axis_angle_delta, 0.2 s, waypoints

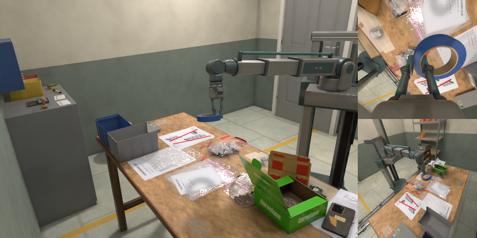R 713 -446 239, 19 15 -97, 59 -81 -1, 17. Base. Camera 1819 22 713, -79 -49 -38, -51 86 -5

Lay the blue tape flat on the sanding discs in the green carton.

position: 0.0 -0.1 0.0; rotation: 0.25 -0.96 -0.12 0.2; gripper: 0.0
base: 2.4 4.4 6.5
